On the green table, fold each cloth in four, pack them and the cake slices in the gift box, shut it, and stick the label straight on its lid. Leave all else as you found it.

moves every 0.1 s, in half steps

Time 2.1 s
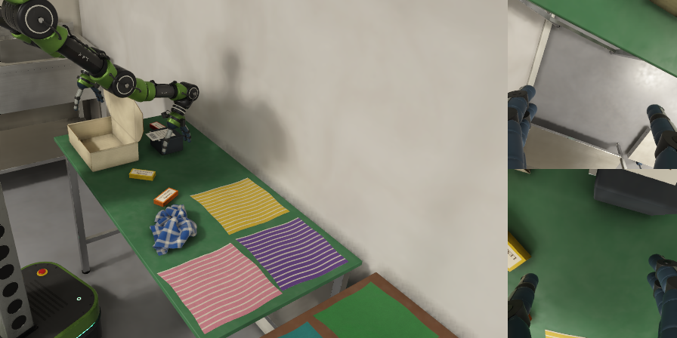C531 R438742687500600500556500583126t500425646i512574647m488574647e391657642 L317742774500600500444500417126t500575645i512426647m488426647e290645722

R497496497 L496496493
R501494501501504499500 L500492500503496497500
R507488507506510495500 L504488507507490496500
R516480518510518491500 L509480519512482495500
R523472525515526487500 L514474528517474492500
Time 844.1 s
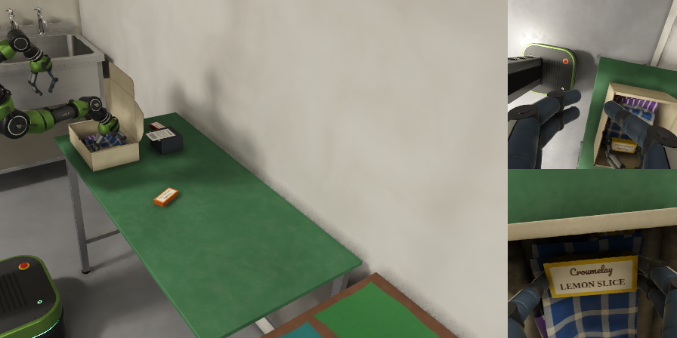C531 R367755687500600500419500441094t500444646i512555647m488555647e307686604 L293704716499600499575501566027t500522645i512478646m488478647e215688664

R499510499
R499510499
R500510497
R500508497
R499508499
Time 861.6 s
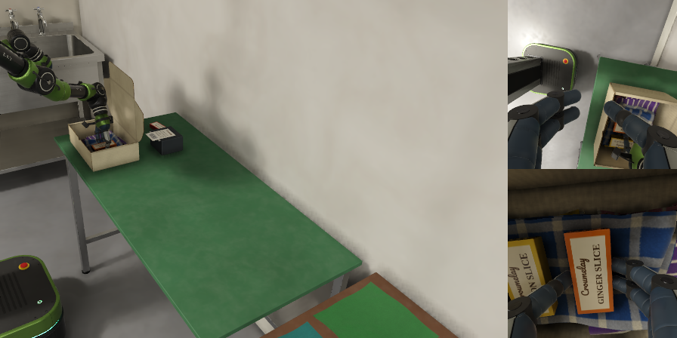C531 R356758703500600500441500581040t500471645i512528646m488528646e318662645 L293704716499600499575501566027t500522645i512478646m488478647e215688664

hold
R499500499500500500500t500514496m500490498
hold
hold
R499498496
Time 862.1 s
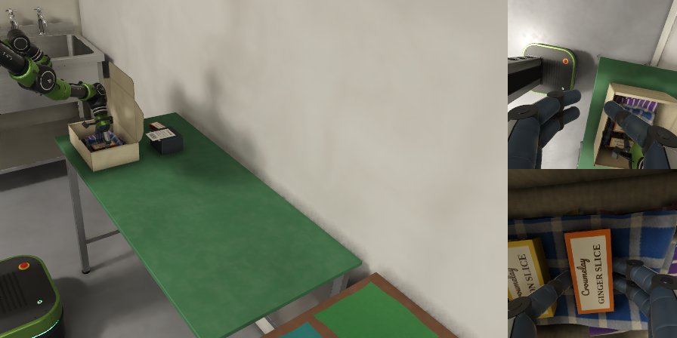C531 R356759703500600500441500581040t500471645i512528647m488528646e318662646 L293704716499600499575501566027t500522645i512478646m488478647e215688664

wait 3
Rt500513497i500490498m500490498
Rt500509498i500494498m500494499
Rt500501500i500500499m500501500
Rt500495501i500505500m500505500
Rt500494501i500505500m500505500
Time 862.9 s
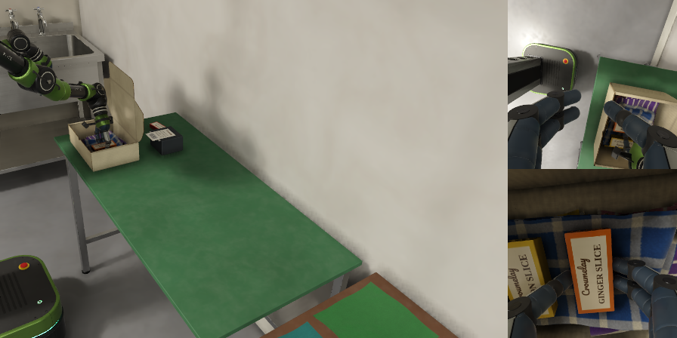C531 R356759703500600500441500581043t500470645i512530646m488530646e318662645 L293704716499600499575501566027t500522645i512478646m488478647e215688664

Rt500494500i500505500m500504500
Rt500497500i500502500m500502500
Rt500499500
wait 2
R500496497
R499480499501500499500
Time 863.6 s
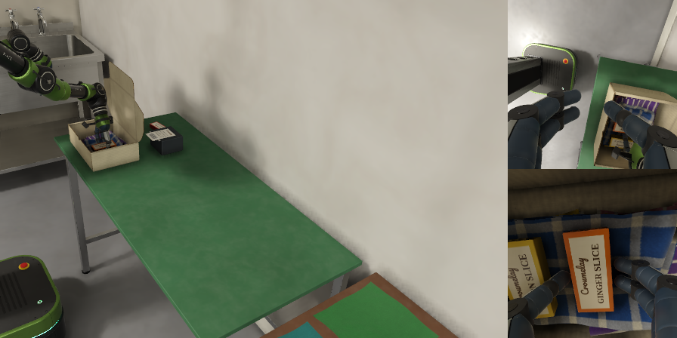C531 R356758703500600500441500581052t500465646i512534646m488534646e318662645 L293704716499600499575501566027t500522645i512478646m488478647e215688664

R499460499502500496500
R497434497503498494500
R498414491505498490500
R498406480509496486500
R496406463512492481500
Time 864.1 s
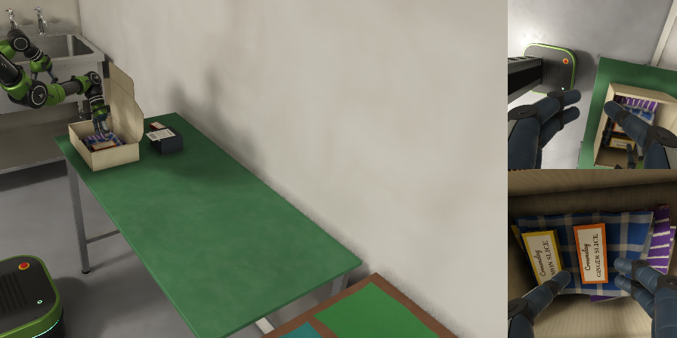C531 R356743702507600504440501580052t500465646i512534646m488534646e313672635 L293704716499600499575501566027t500522645i512478646m488478647e215688664

R495412445515490478500
R495418429514490477500
R495430415512492481500
R496440406509492483500
R496450398506492486500
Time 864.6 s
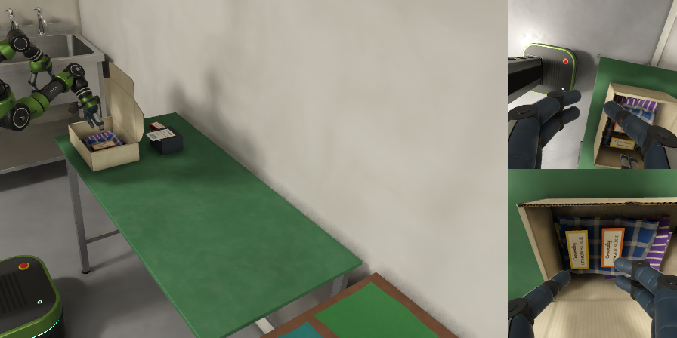C531 R355728686520597515435502576052t500465646i512534646m488534646e305684613 L293704716499600499575501566027t500522645i512478646m488478647e215688664

R495456396505494487500
R493462395503494489500
R492464393503494489500
R491466392505494490500
R489468393503494492500
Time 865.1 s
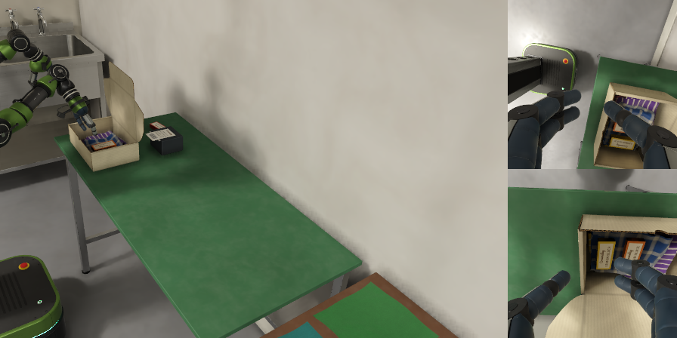C531 R354720664526594519431504573052t500465646i512534646m488534646e297689591 L293704716499600499575501566027t500522645i512478646m488478647e215688664

R488470395502496493500
R485472395500498494500
R485474395502498496500
R483474396502498496500
R481476393500498497500
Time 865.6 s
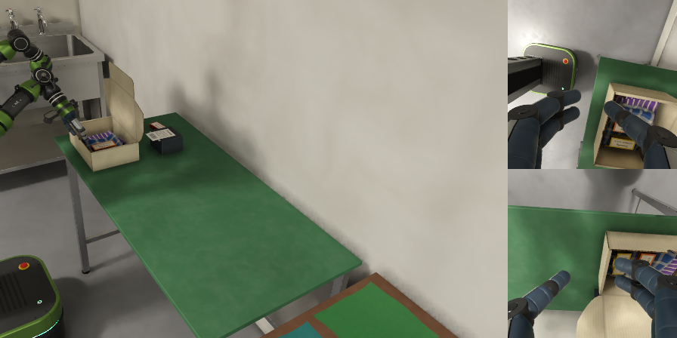C531 R351714642529593522430506571052t500465646i512534646m488534646e288688570 L293704716499600499575501566027t500522645i512478646m488478647e216688664

R481480396500498497500
R483484410500498497500
R485488430500498497500
R489494458
hold
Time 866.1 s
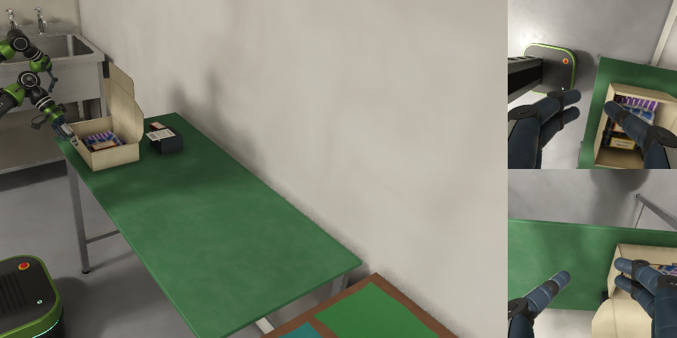C531 R348711627530593522429506570052t500465646i512534646m488534646e278684555 L293704716499600499575501566027t500522645i512478646m488478647e216688664

hold
hold
hold
R499498499
B500502499
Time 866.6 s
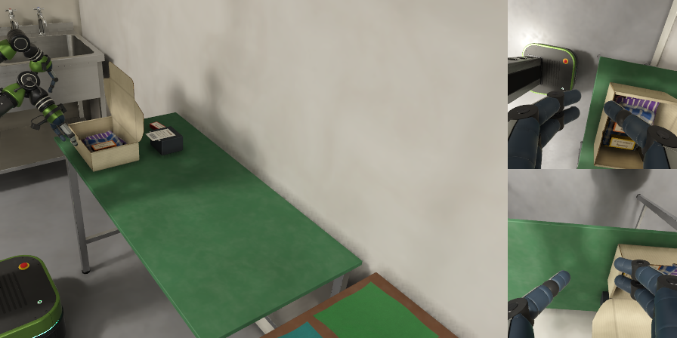C531 R348711627530593522429507570052t500465646i512534646m488534646e278683554 L293704716499600499575501566027t500522645i512478646m488478647e215688664

B499507497
B499515493
B498523489
B498531486
B497539483
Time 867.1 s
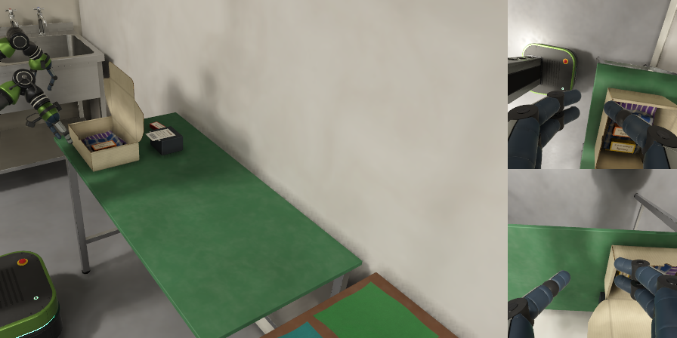C531 R343711630531593521431506572052t500465646i512534646m488534646e270683560 L290703721499600500577501564027t500522645i512478646m488478647e211688672

B497545480
B497551477
B497556475
B496560473
B496563471
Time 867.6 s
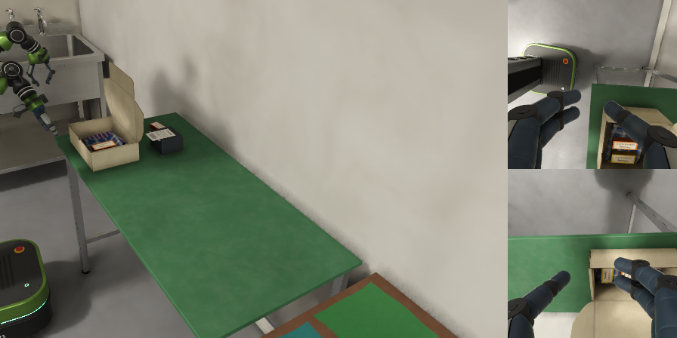C531 R324711646533593518439506579052t500465646i512534646m488534646e247683581 L280704741499600500583501556027t500522645i512478646m488478647e198688697

B496565470
B496567469
B496567469
B497567469
B497566470
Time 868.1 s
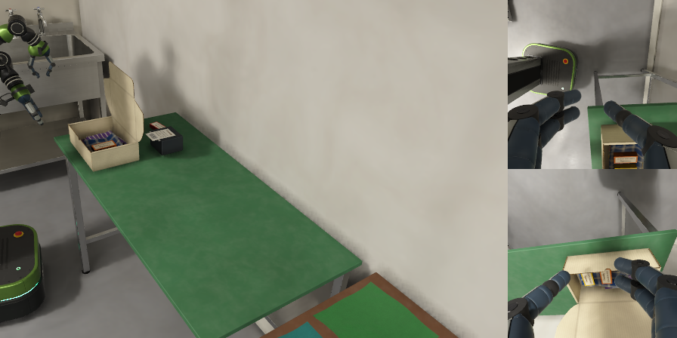C531 R304711665535593514448507585052t500465646i512534646m488534646e221683609 L272703765499600500589501546027t500522645i512478646m488478647e185688730

B496563472
B496559473
B496555475
B497550477
B497544480
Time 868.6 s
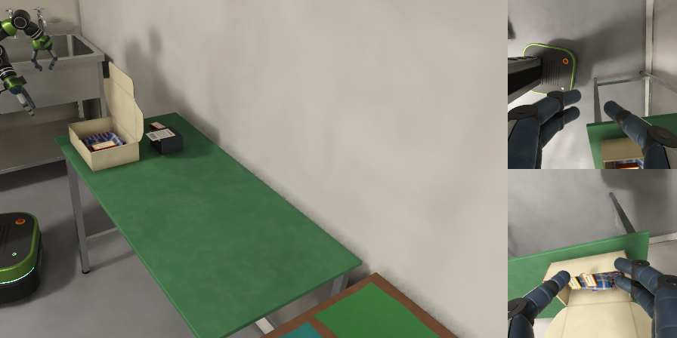C531 R290711682536593511456507590052t500465646i512534646m488534646e200683636 L267704785499600499593501538027t500522645i512478646m488478647e178688761

B497537483
B498530486
B499523490
B499515493
B499507497
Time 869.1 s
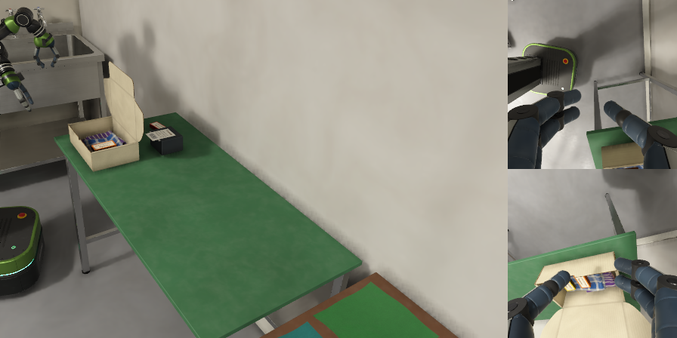C531 R284711692536593509461507592052t500465646i512534646m488534646e192683650 L266704796499600499594501533027t500522645i512478646m488478647e175688775

B501505495
B505512486
B509522474
L500502508500500500500 B513532464
B517541454
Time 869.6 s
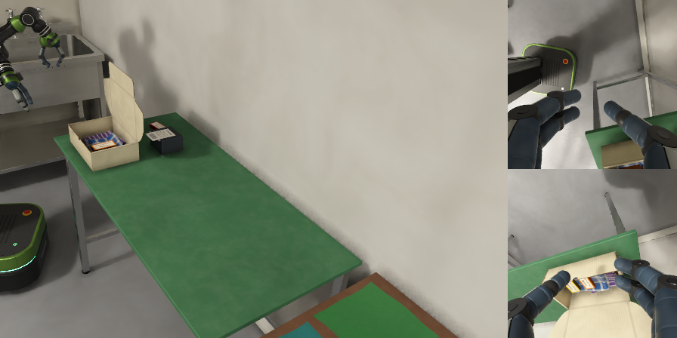C531 R282711693537593506469506595052t500465646i512534646m488534646e188683659 L274703798499600500597500525027t500522645i512478646m488478647e180688785

B520549445
B523555439
B525558434
B526560431
B527560430
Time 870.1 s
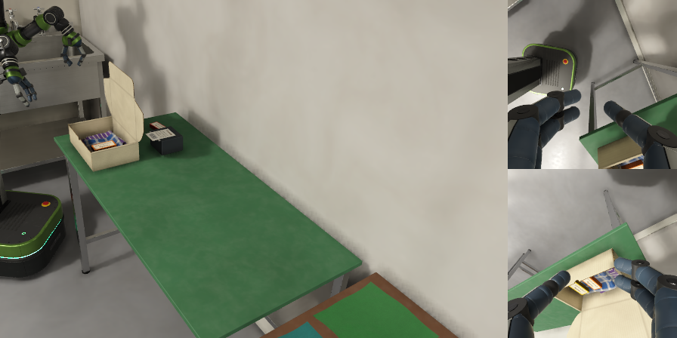C531 R280711703537593498490507599052t500465646i512534646m488534646e180683692 L294703807500600500600500503027t500522645i512478646m488478647e202688816

B526559431
B525557435
B522553440
B520546447
B516538456
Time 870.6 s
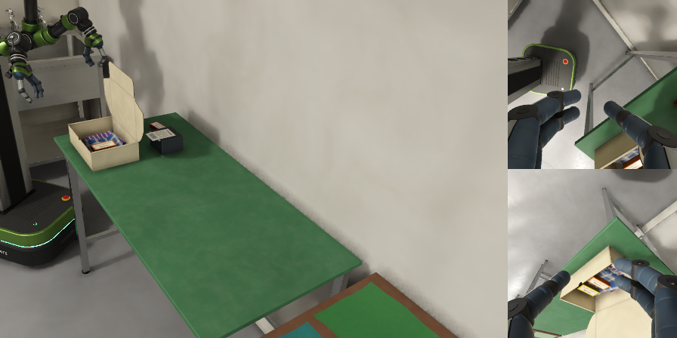C531 R282711714535593488515507599052t500465646i512534646m488534646e181683725 L321704811499600500598501478027t500522645i512478646m488478647e231688841

B512530466
B507520477
B504509489
B502505494
B503511489
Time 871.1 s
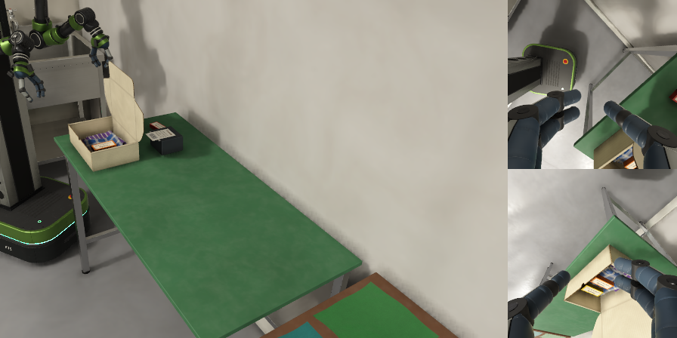C531 R281711715535593486522506597052t500465646i512534646m488534646e183683736 L327703809500600501596501472027t500522645i512478646m488478647e242688847

B507521477
B512530466
B516539456
B519547448
B521554441
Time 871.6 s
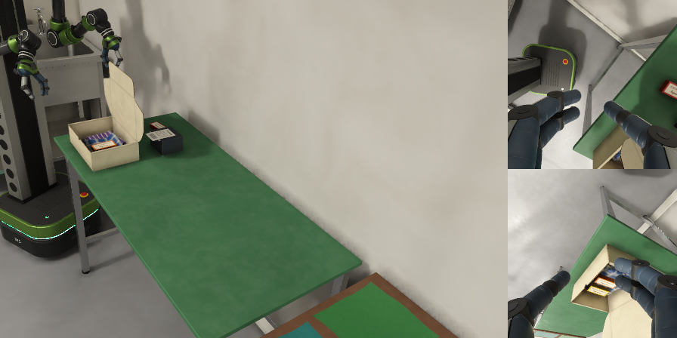C531 R283711722532593481537507593052t500465646i512534646m488534646e188683754 L343704808500600500590501457027t500522645i512478646m488478647e262688857

B523558435
B525560431
B526561430
B526561430
B526559432
